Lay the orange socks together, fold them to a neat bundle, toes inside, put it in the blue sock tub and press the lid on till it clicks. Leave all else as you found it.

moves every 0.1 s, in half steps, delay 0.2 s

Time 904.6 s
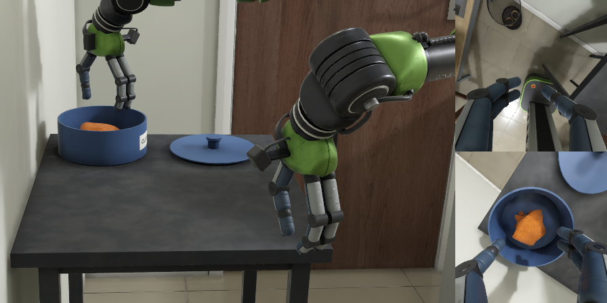C518 R438597613500600501579501438084t500449646i512550647m488550647e537525606 L521598466500600500451500587033t500526645i512476646m488476647e601531498

hold
hold
R516500501t500505500i500496500m500495500
R533500504t500509500i500491500m500491500
R562504507t500502500i500499500m500498500
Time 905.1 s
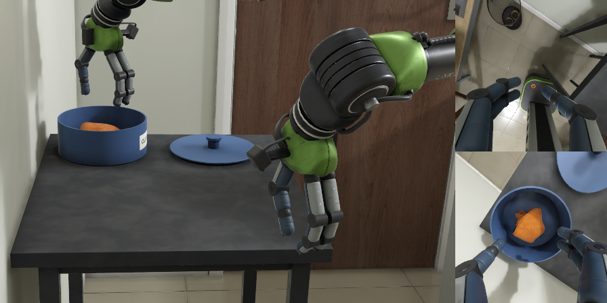C518 R438595612500600501579500438084t500449646i512550647m488550647e537525606 L521598466500600500451500587033t500526645i512476646m488476647e601531498

R587504511t500506500i500496500m500495500
R616508514t500506500i500494500m500494500
R633510515t500501500i500499500m500499500
R641516516t500505500i500496500m500496500
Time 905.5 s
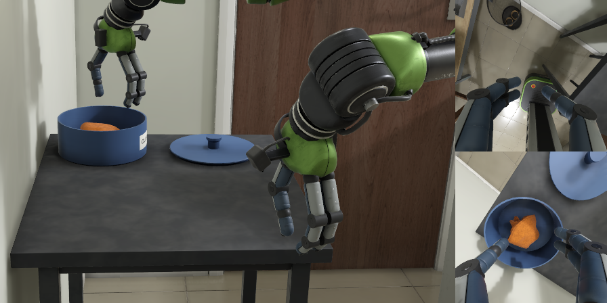C518 R446596613500600501579500438074t500454646i512545647m488545647e546528607 L521598466500600500451500587033t500526645i512476646m488476647e601531498

R639522516i500497500m500497500
R633530517t500505500i500495500m500495500
R624538515t500505500i500495500m500495500
R610542513i500495500m500495500
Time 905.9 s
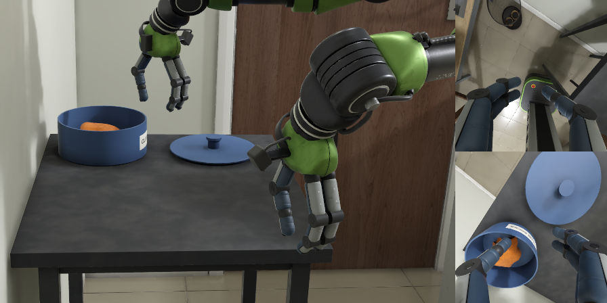C518 R468599616500600501579501438063t500460646i512541647m488540647e568532608 L521598466500600500451500587033t500526645i512476646m488476647e601531498

R593542512t500503500i500498500m500498500
R571534510t500508498i500494499m500494499
R552524507t500500499i500498500m500499500
R529514503t500499500
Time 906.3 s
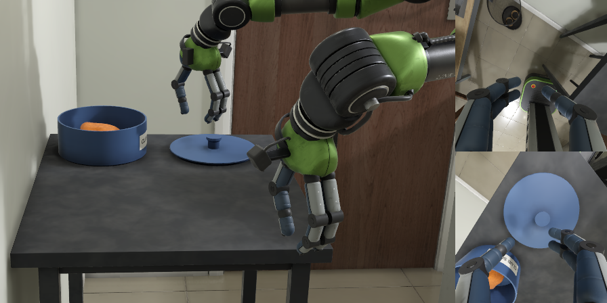C518 R487605618500600501579501438053t500465646i512536647m488535647e585531608 L521598466500600500451500587033t500526645i512476646m488476647e601531498

Rt500496501
hold
hold
hold
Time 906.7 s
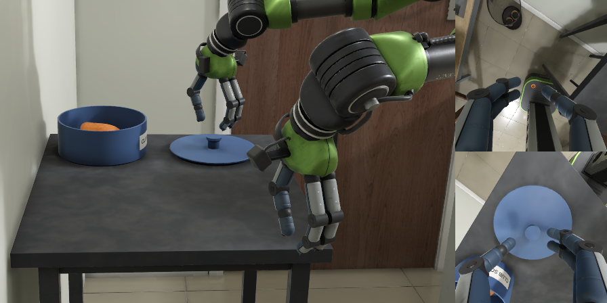C518 R493608619500600501579500438051t500466645i512534647m488534647e590530608 L521598466500600500451500587033t500526645i512476646m488476647e601531498

R504510501t500503500i500498500m500498500
R506522501t500506499i500495499m500495499
R508538501t500502500i500498500m500498500
R508548499t500506499i500495499m500495499
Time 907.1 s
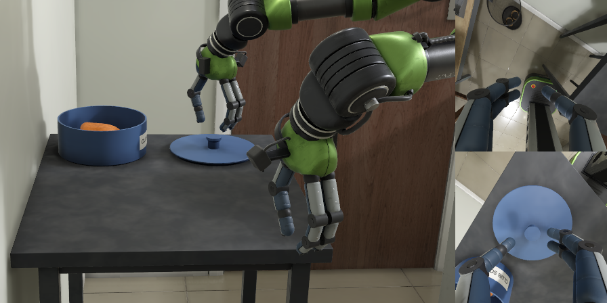C518 R493609618500600501579500438050t500466646i512533647m488533647e590530608 L521598466500600500451500587033t500526645i512476646m488476647e601531498

R506546499t500506500i500494500m500494500
R506540499t500511500i500488500m500489500
R504524501t500511501i500489501m500489501
R502514502t500510500i500489500m500489500
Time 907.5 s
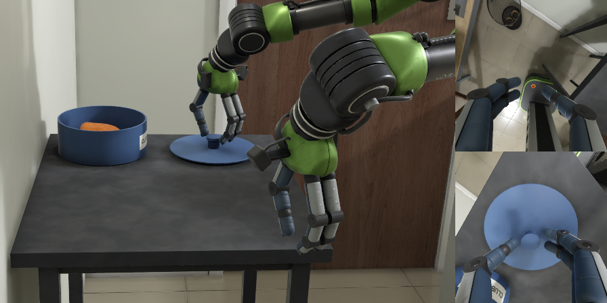C518 R494617618500600501579500438037t500473645i512527646m488527646e589530608 L521598466500600500451500587033t500526645i512476646m488476647e601531498

Rt500503499i500499499m500499499
R502502500t500509495i500495497m500493496
Rt500517491i500490495m500486494
Rt500518491i500488495m500484494
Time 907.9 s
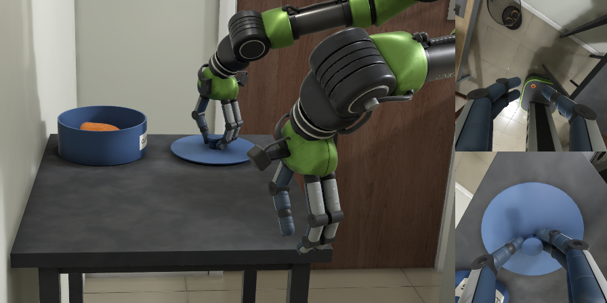C518 R494619618500600501579500438023t500480645i512518646m488521647e588530608 L521598466500600500451500587033t500526645i512476646m488476647e601531498

Rt500518492i500487495m500480493
Rt500512496i500492498m500484495
Rt500510497i500494498m500485496
hold
Rt500511496i500494498
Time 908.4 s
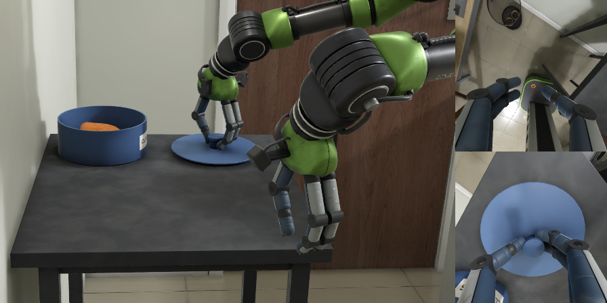C518 R494619618500600500579500438018t500483643i512515644m488521646e588530608 L521598466500600500451500587033t500526645i512476646m488476647e601531498

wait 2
R502488502
R502476502
R502458500
R500442500
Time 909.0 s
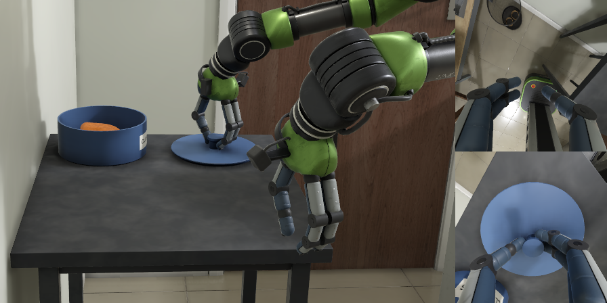C518 R494619618500600501579500438018t500482644i512515645m488521646e588530608 L521598466500600500451500587033t500526645i512476646m488476647e601531498

R494428499
R482420499
R463424496t500513496i500493498m500485495
R446434493t500515494i500491497m500483494
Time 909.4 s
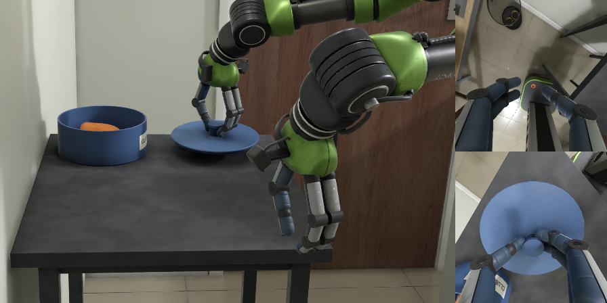C518 R494611618500600501579500438018t500482644i512515645m488521646e591530609 L521598466500600500451500587033t500526645i512476646m488476647e601531498

R428448492t500517493i500490496m500481493
R415458490t500518492i500489495m500480492
R415468490i500488495m500479492
R423474491
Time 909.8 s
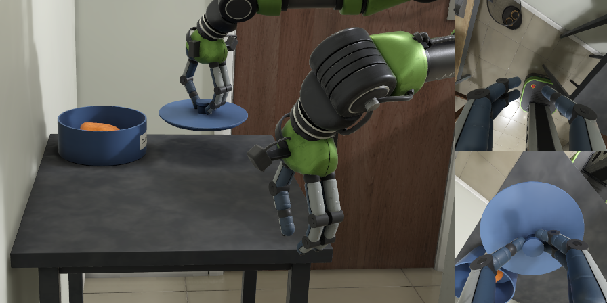C518 R486600617500600501579501438018t500483644i512515645m488521646e585531609 L521598466500600500451500587033t500526645i512476646m488476647e601531498

R442482494
R459486497
R479492498
R492494499
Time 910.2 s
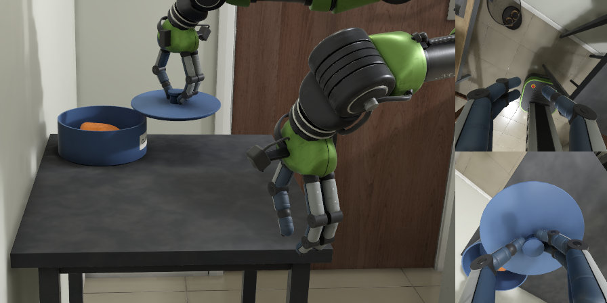C518 R473595616500600501579500438017t500483644i512514644m488521646e573532608 L521598466500600500451500587033t500526645i512476646m488476647e601531498

hold
hold
hold
R482500499498500498500
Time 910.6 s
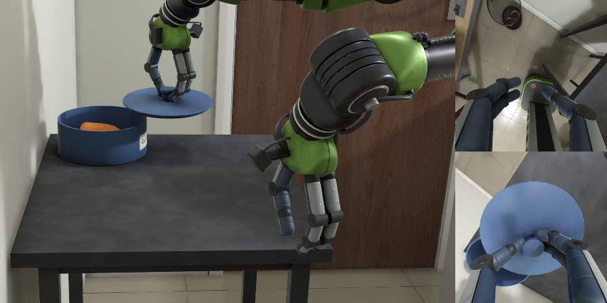C518 R470594616500600501579500438017t500483644i512514644m488521646e570532608 L521598466500600500451500587033t500526645i512476646m488476647e601531498

R459502497497500496500
R426504495497500494500
R403506492496500490500
R391506493496500490500
R393506492496502490500
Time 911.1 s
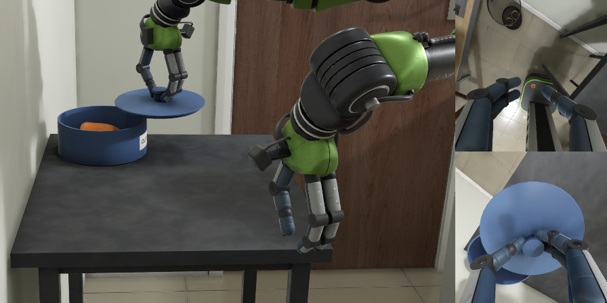C518 R464595615502600499579498438017t500483644i512514644m488521646e563531608 L521598466500600500451500587033t500526645i512476646m488476647e601531498

R411508493497502492500
R434510495
R455512496500500498500
R467514498
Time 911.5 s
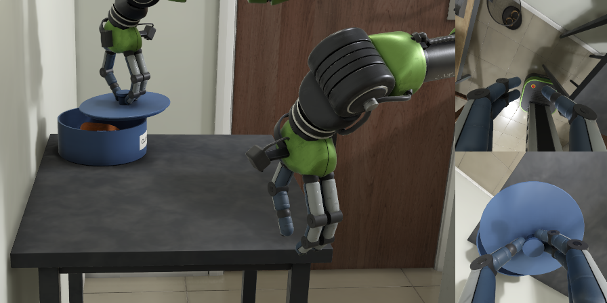C518 R447597614508600497578492438017t500483644i512514644m488521646e542527607 L521598466500600500451500587033t500526645i512476646m488476647e601531498

R471512497
R475510496
R481508497
R487506498498500502500
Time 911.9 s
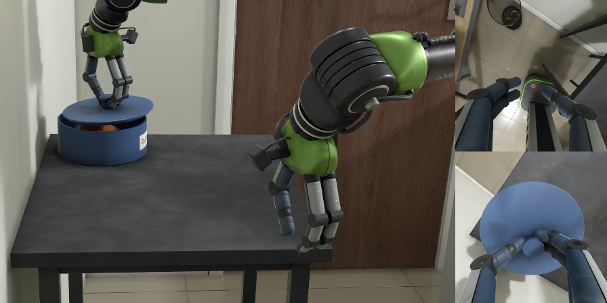C518 R440599613509600497578491438017t500483644i512514644m488521646e533523607 L521598466500600500451500587033t500526645i512476646m488476647e601531498

R492506499499500506500
R496504499499500508500
R500508500500500510500
R502508500498500511500t500517494m500478492
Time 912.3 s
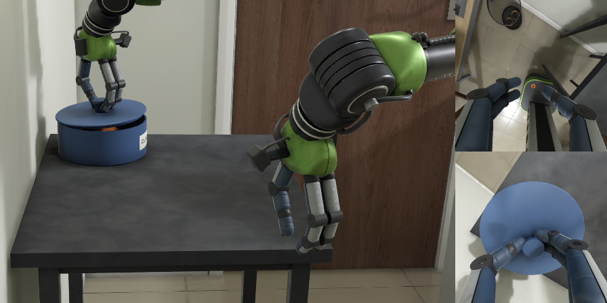C518 R436601613508600497578492438017t500483644i512514644m488521646e530522607 L521598466500600500451500587033t500526645i512476646m488476647e601531498

R502508500498500511500
R502506500499500508500
R502504500
hold
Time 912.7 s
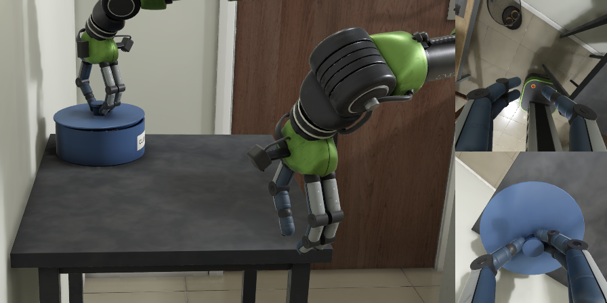C518 R436602613503600496578495438017t500483644i512514644m488520646e532523607 L521598466500600500451500587033t500526645i512476646m488476647e601531498

hold
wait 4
R502502502
R502506502
R502510502
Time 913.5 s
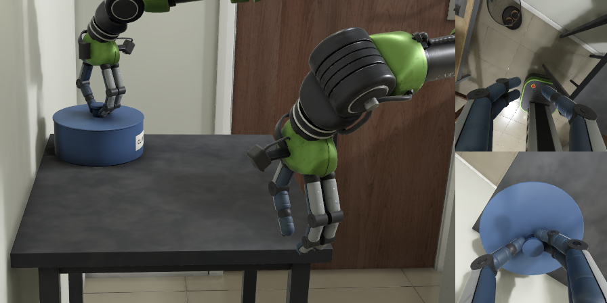C518 R436603613500600496578497438017t500483644i512514644m488520646e533523607 L521598466500600500451500587033t500526645i512476646m488476647e601531498

R502516502
R502522502
R502524502
R504524501i500490497m500478491
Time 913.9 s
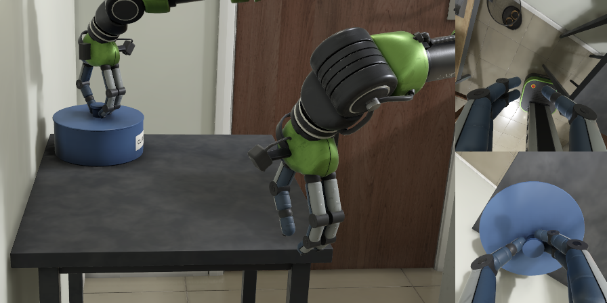C518 R436603613500600496579498438017t500483644i512514644m488521646e533523607 L522598466500600500451500587033t500526645i512476646m488476647e601531498

Rt500519492i500488496m500481494
R504514501
R504506501
R504500501
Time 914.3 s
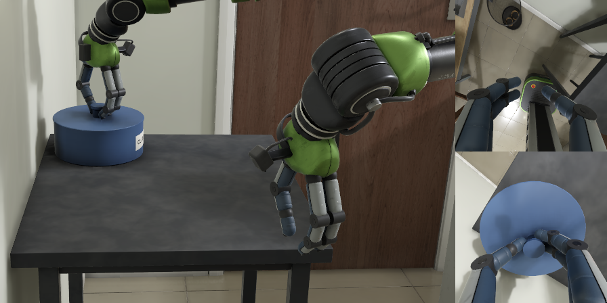C518 R436604613499600496579498438016t500484643i512514644m488521646e532523607 L522598466500600500451500587033t500526645i512476646m488476647e601531498

R504496499
R504496499500500500500
R504496499
hold
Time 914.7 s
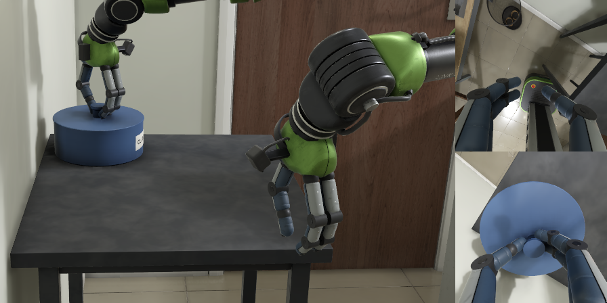C518 R436604613501600496578497438016t500484643i512514645m488521646e532523607 L521599466500600500451500587033t500526645i512476646m488476647e601531498

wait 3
Rt500510496i500494498m500490497
Rt500499500i500499500m500499500
Rt500498500i500501500m500501500
Rt500498500i500503500m500503500
Rt500497500i500504500m500504500
Rt500492501i500512501m500508500
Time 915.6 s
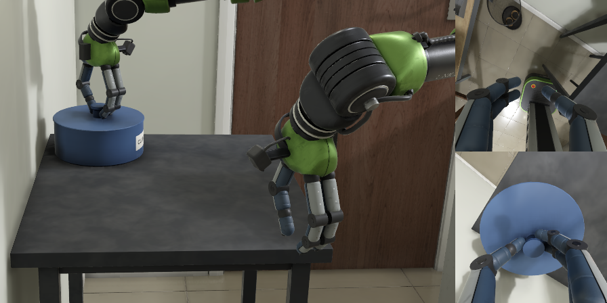C518 R436603613500600496579497438021t500481644i512515645m488523647e533523607 L521598466500600500451500587033t500526645i512476646m488476647e601531498

Rt500487501i500515501m500509500
Rt500489501m500506500
Rt500492501
Rt500495501
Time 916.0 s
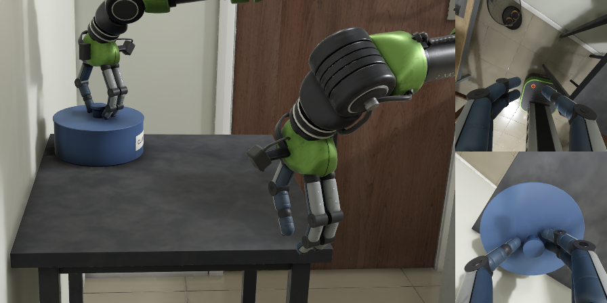C518 R436603613500600496579497438039t500472645i512527646m488531647e533523607 L521598466500600500451500587033t500526645i512476646m488476647e601531498

R502496502
R502490502t500497500
R504476501t500498500
R506460499t500501500
R518446499
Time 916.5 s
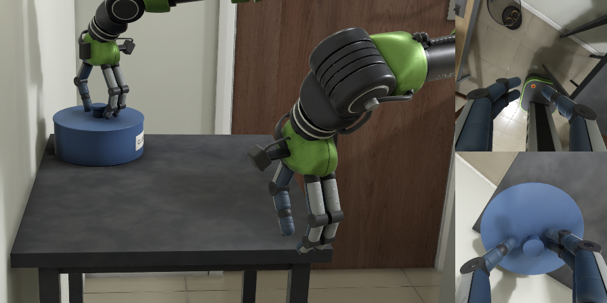C518 R436603613500600496579498438049t500466646i512531646m488532647e533523607 L521598466500600500451500587033t500526645i512476646m488476647e601531498

R536438498
R563438499502500500500
R589442499504500499500
R605448498504500501500
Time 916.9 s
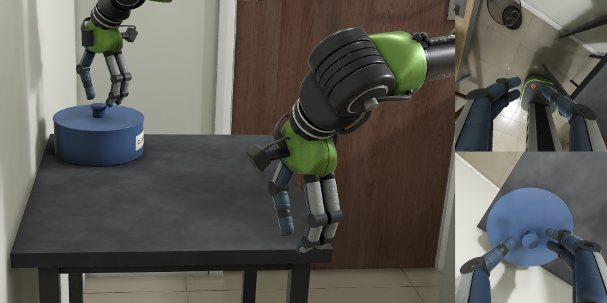C518 R438595613500600496579498438048t500467646i512531646m488532647e538525607 L521598466500600500451500587033t500526645i512476646m488476647e601531498

R609452499506500501500
R597460499
R577468499
R551480499
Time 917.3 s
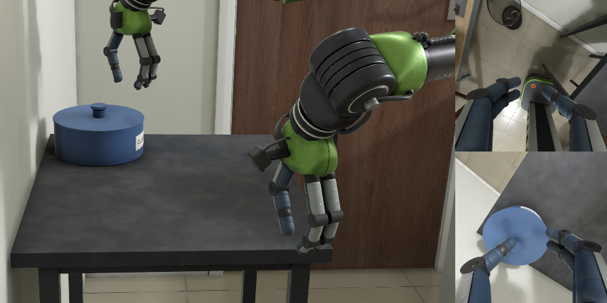C518 R453586613499600499579500438048t500467646i512531646m488532647e554530607 L521598466500600500451500587033t500526645i512476646m488476647e601531498

hold
hold
hold
hold
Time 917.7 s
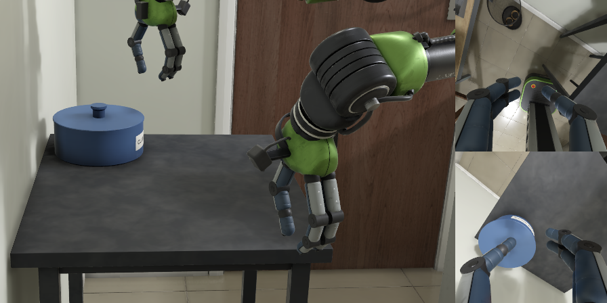C518 R463582612499600500578501438048t500467646i512531646m488532647e564531608 L521598466500600500451500587033t500526645i512476646m488476647e601531498

hold
hold
hold
hold
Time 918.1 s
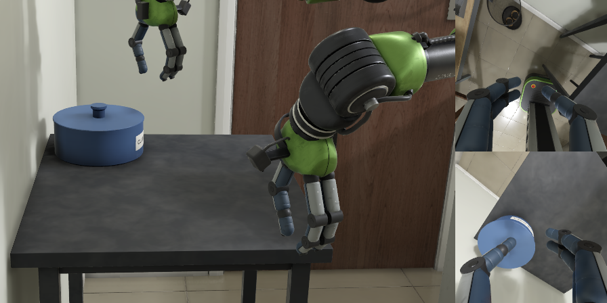C518 R463582612500600500579500438048t500467646i512531646m488532647e564531608 L521598466500600500451500587033t500526645i512476646m488476647e601531498

hold
hold
hold
hold
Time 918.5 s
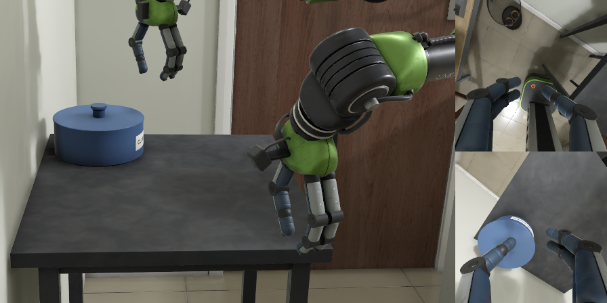C518 R463582612500600500578500438048t500467646i512531646m488532647e564531608 L521598466500600500451500587033t500526645i512476646m488476647e601531498

hold
hold
hold
hold
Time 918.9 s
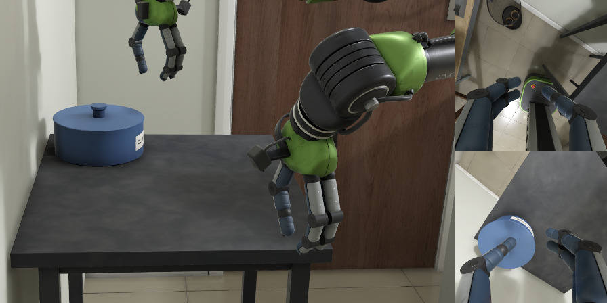C518 R463582612500600500578500438048t500467646i512531646m488532647e564531608 L521598466500600500451500587033t500526645i512476646m488476647e601531498

done
